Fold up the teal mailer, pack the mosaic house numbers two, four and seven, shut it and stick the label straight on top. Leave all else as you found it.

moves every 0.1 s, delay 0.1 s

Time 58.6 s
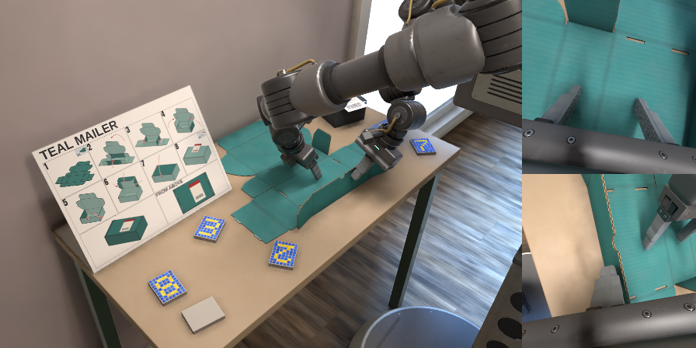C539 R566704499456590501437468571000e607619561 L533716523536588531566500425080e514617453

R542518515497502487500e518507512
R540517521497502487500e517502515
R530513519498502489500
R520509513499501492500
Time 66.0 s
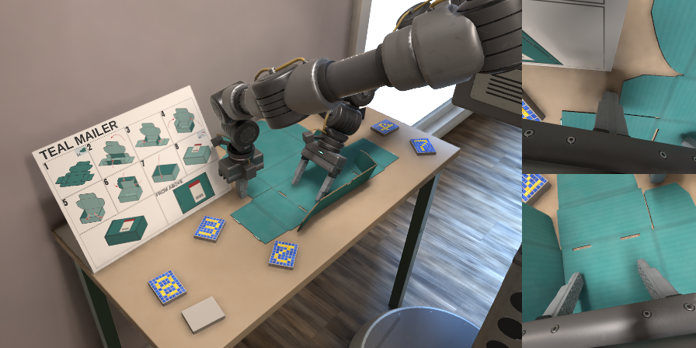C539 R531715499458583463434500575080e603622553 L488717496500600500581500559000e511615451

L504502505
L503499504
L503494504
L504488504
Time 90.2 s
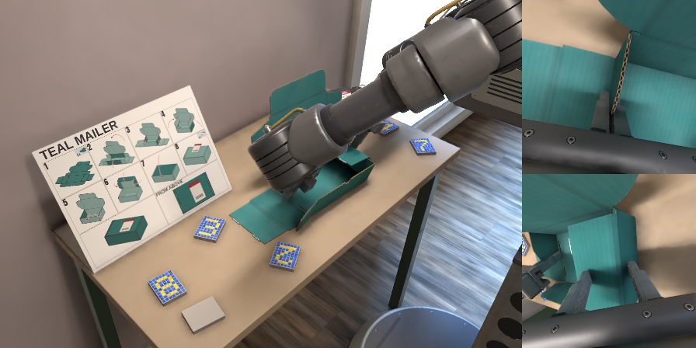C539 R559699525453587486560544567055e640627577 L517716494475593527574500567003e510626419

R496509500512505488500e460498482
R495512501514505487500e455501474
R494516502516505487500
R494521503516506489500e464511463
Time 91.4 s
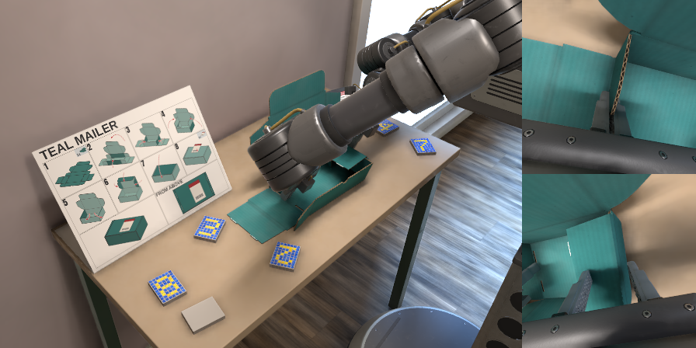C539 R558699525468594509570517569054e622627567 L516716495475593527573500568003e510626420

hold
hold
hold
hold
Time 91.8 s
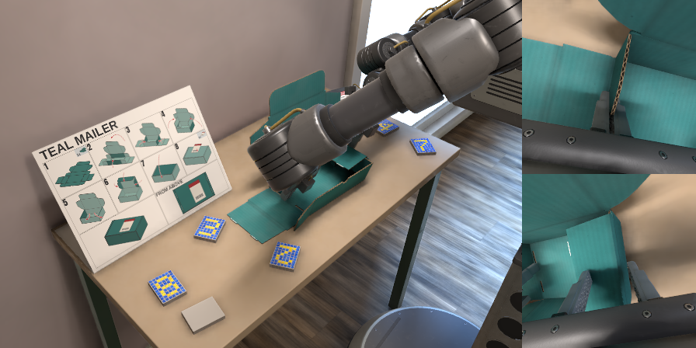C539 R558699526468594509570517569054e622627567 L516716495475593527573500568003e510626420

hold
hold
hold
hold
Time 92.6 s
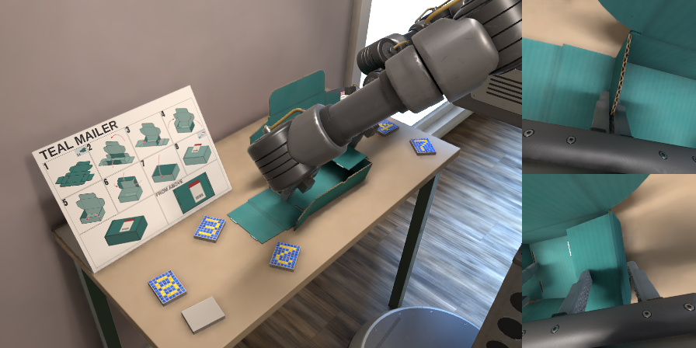C539 R558699526468594509570517569054e622627567 L516716495475593527573500568003e510626420

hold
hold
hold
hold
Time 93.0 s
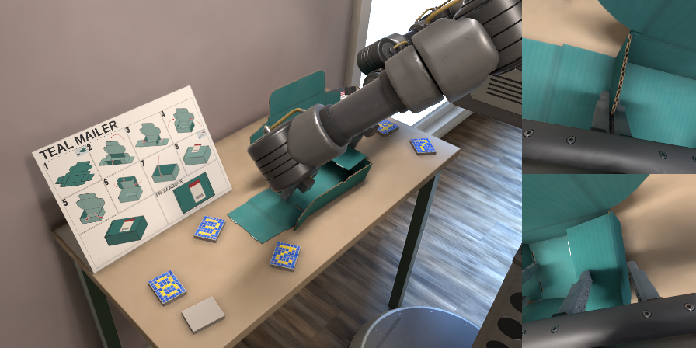C539 R558700526468595509570517569054e622627567 L516716495475593527573500568003e510626420

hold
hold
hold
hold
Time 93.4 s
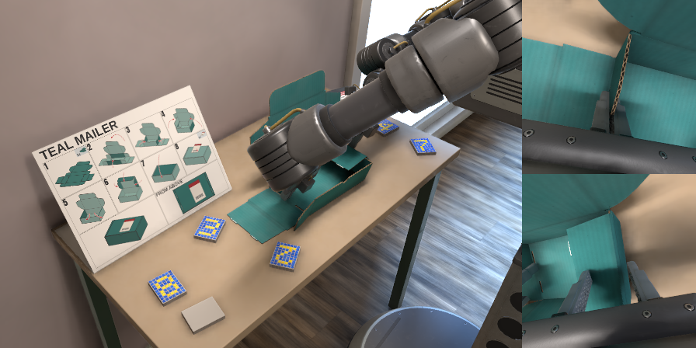C539 R558700526469595509570517569054e622627567 L516716495475593527573500568003e510626420

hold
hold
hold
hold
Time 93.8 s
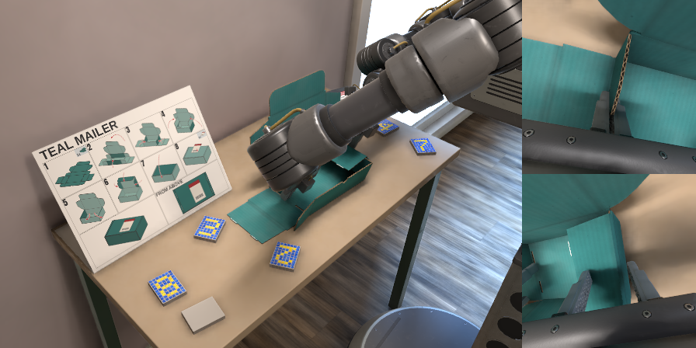C539 R558700526469595509570517569054e622627566 L516716495475593527573500568003e510626420

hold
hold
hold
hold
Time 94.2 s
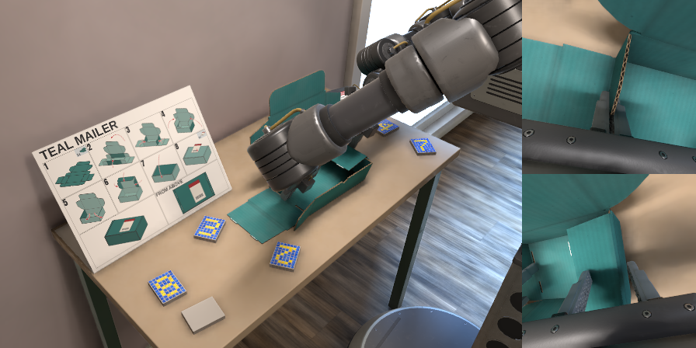C539 R558700526469595509570517569054e622627566 L516716495475593527573500568003e510626420

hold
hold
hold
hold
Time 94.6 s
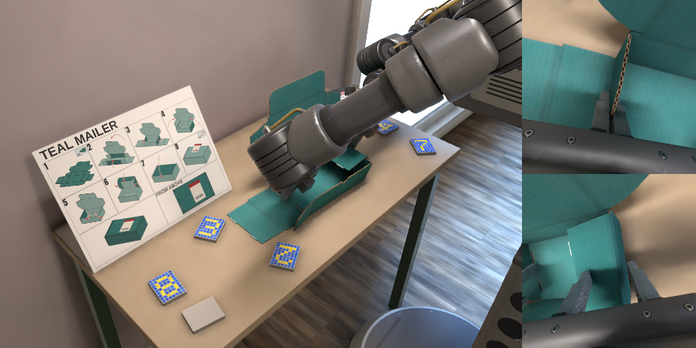C539 R558700526469595509570517569054e622627566 L516716495475593527573500568003e510626420

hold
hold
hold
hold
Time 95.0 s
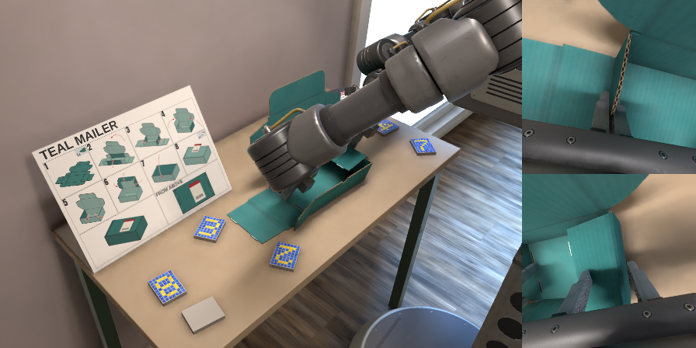C539 R558700526469595509570517569054e622627566 L516716495475593527573500568003e510626420

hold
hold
L500500500500500500500
hold
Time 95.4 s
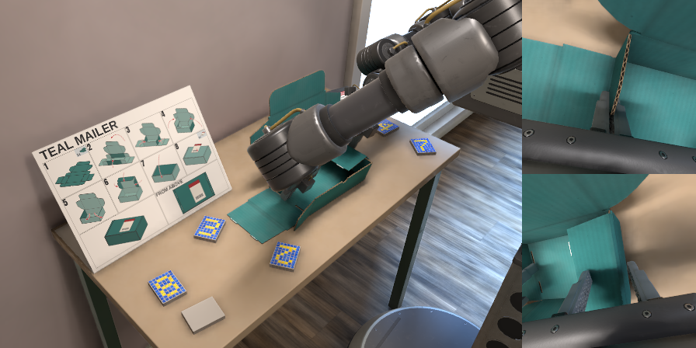C539 R558700526469595509571517569054e622627566 L516716495475593527573500568003e510626420

hold
hold
hold
L500501500500501500540
L501502500500501500540
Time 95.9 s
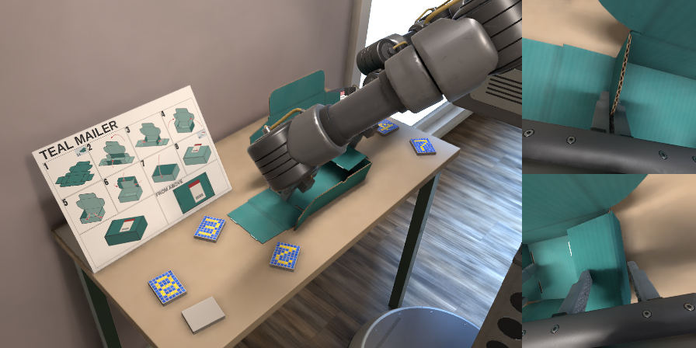C539 R558700526469595509571517569054e622627566 L516716495475593527573501568003e510626420

L501502499500501500540
L502502500500500499540
L502502501500500500540
L501502501500500500540
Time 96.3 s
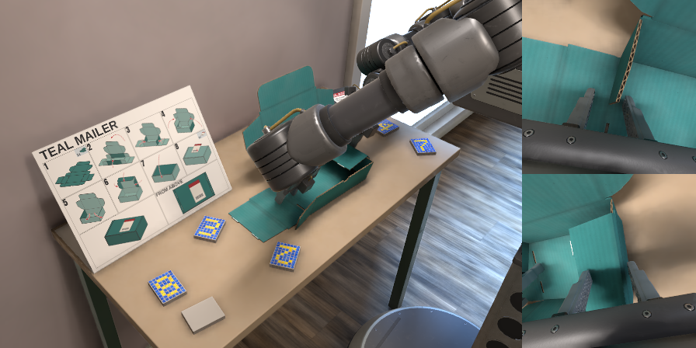C539 R558700526469595509571517569053e622627566 L516716494475593527574500568056e510626420

L501502501500500500540
L502502502500500499533
hold
hold
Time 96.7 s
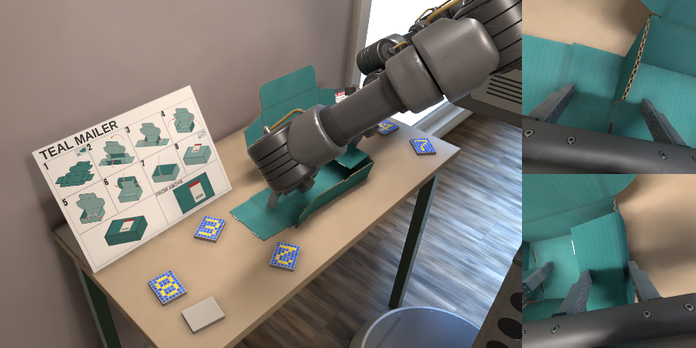C539 R558700526469595509571516569054e621627566 L517716494475593527574500567110e510626420

L499500499499501500500
L500497499498503499500
L501491497495507498500
L502483497492512497500
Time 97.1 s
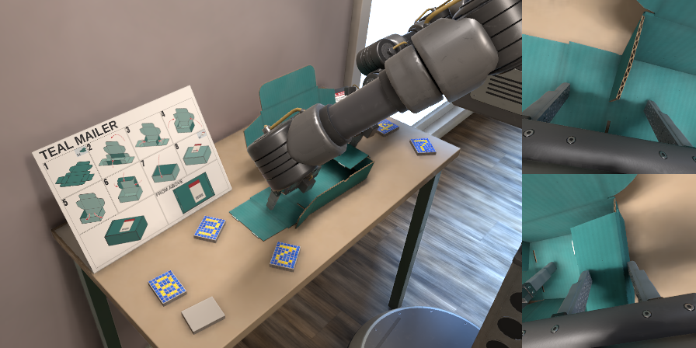C539 R558700526469595509571516569054e621627566 L517715494477594526576501565110e509625421

L503478496489519496500
L503474495487525496500
L503474494486529496500
L503475495487531496500e488474524
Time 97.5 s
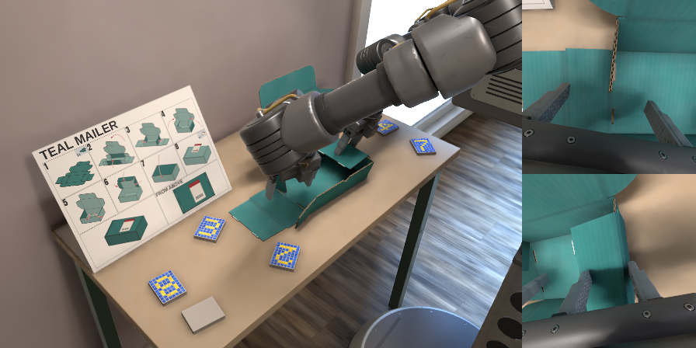C539 R558700526469595509571516569054e621627566 L518706492488598516591505541110e504617427

L504478496489533496500e489474522
L504481495490533496500e489471521
L504484495492533496500e489468521
L504487495493533496500e491470519
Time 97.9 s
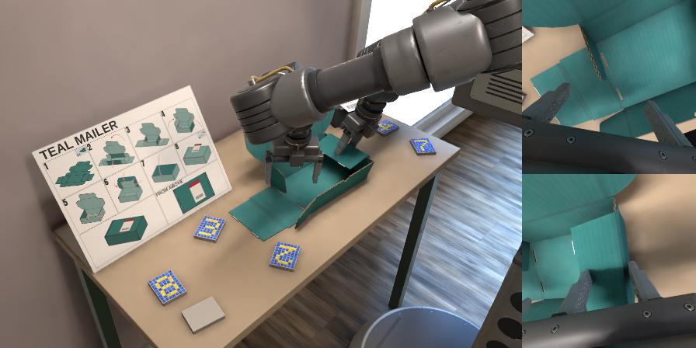C539 R558700526469595509571516569054e621627566 L520697490497600504600503495110e500606436

L504491495494534496500e495479515
L504494494495534496500e498487511
L504498494497532496500e499492508
L504500495498529496500
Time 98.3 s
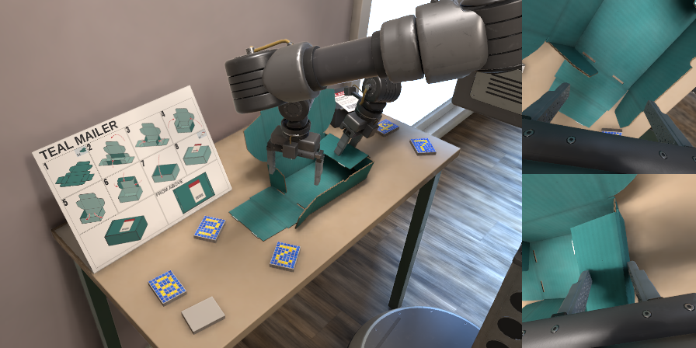C539 R558700526469595509571517569054e621627566 L521694488503600497589496455110e498600440

L504502496499523497500
L503502497499517498500
L502501498499510499500
hold
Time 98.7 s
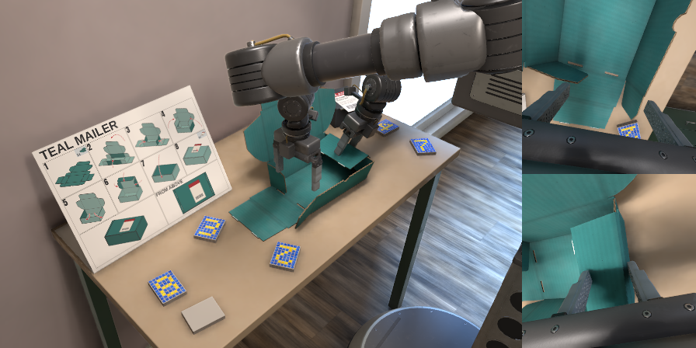C539 R558700526469595509571516569054e621627566 L523695486506600493567491426110e498598442

L500500500500501500500
hold
hold
L500501501
L500503503
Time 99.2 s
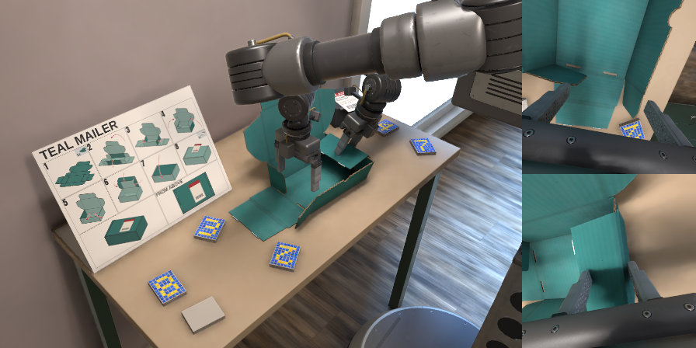C539 R558700526469595509571516569054e621627566 L523695486506600493566491425110e498598442

L501506503
L502508502501500500500
L504509498
L505509495
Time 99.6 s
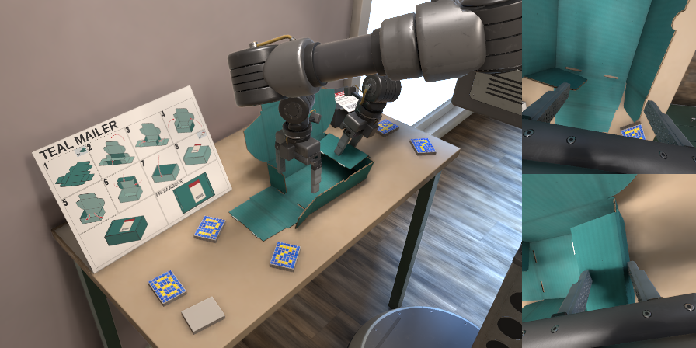C539 R558700526469595509571516569054e621627566 L524697487505600494566492425110e499600442

L505509493501500501500
L505510494502500502500
L504510496503500503500
L502510497504500503500
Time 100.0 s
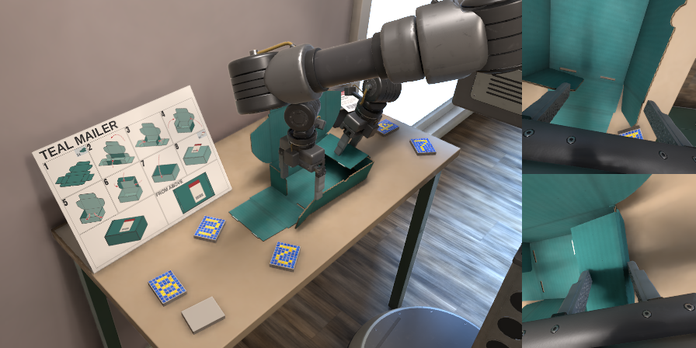C539 R558700526469595509571516569054e621627566 L526700485502600498566497425110e499603439

L500510498505500504500
L500509499506500505500
L500508500505500504500
L500506500503500502500
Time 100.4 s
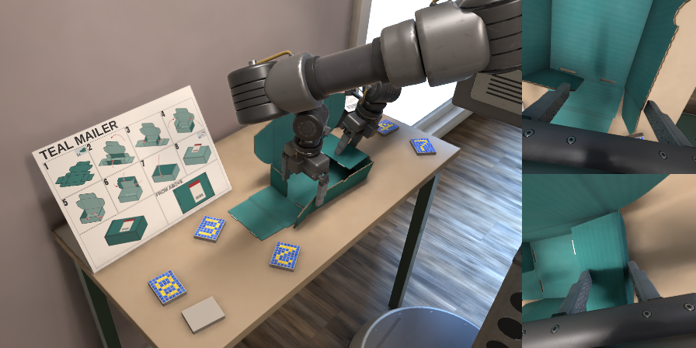C539 R558700526469595509571516569054e621627566 L526703485495600506566508425110e499605435

L499504500501500501500
hold
hold
R500501500499499501504 L501502501499497499500
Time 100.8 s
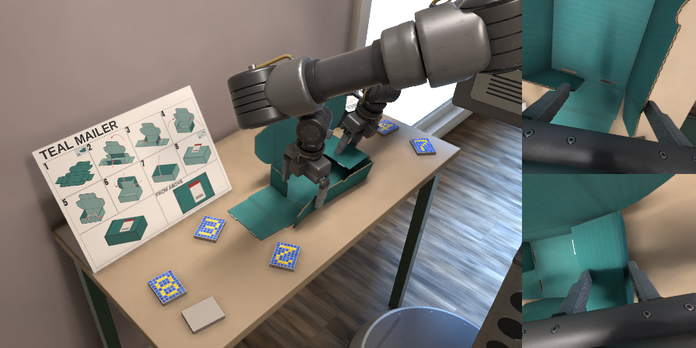C539 R558700526469595509571517569054e621627566 L526704485493599508565510425110e499606434

R500501500497499502500 L502502502499494499500
R500502502494499504500 L504503504499489499500
R501501503492499506500 L505503506499485499500
R501501503491498506500 L506503508499483499500
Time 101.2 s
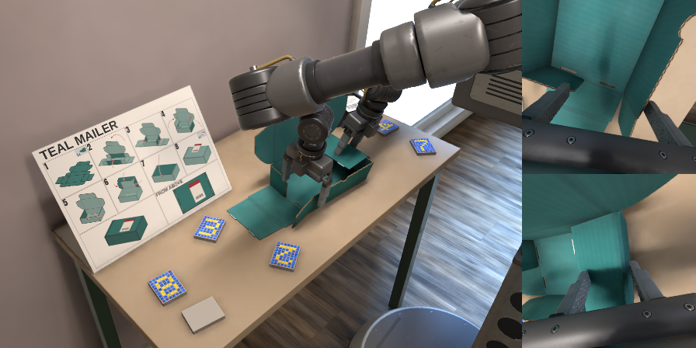C539 R558700526465594504569523568058e625628569 L527704486493599507573510432110e500607436

R501501503492498506500 L506503508499482499500
R500500502495499504500 L505503508499482499500
R499500501498500502500 L504503508499482499500e507503513
R499500501 L504503508499482499500
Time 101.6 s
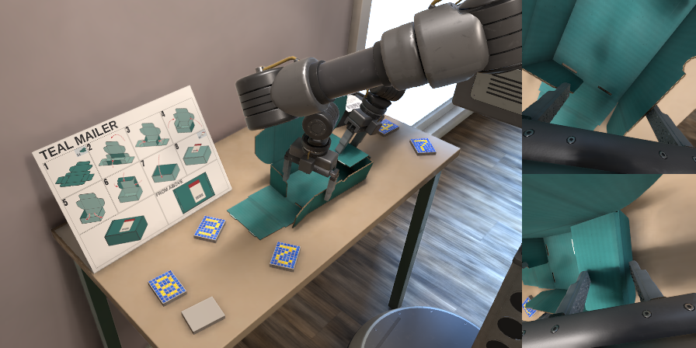C539 R559700527458591495566534567058e635628574 L530704490491599505589510455110e503610441

L503502507499484498500
L503503506499487498500
L502502504499491499500
L502502502
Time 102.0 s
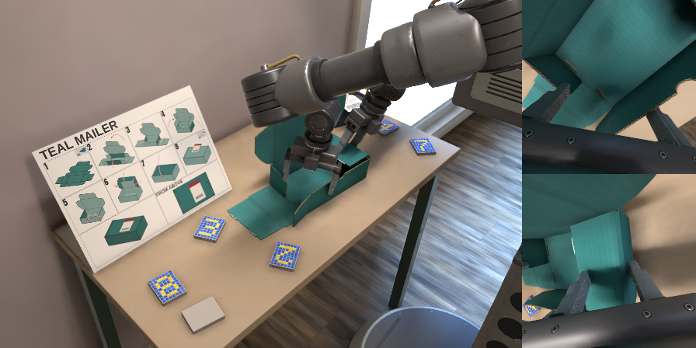C539 R559700527458591495566534567058e635628574 L531704492490599503595510471110e505611444

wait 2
L500502500
hold
R499502500501500499500
R498503501503500497500
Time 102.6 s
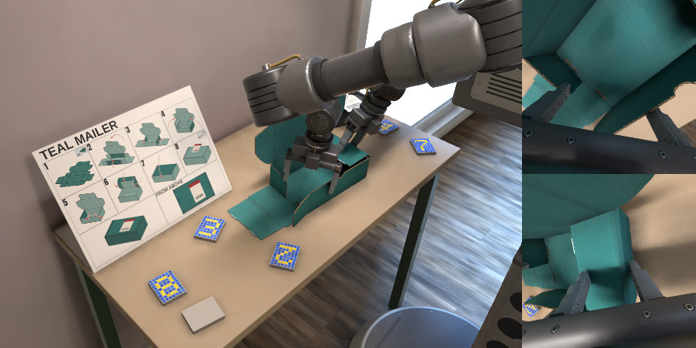C539 R559700527458591495566534567058e635628574 L531704492490599502596510472110e506611445

R497504501505501494500
R496505502506502493500
R496506501507502493500 L500502500500500498500
R497506501507502493500
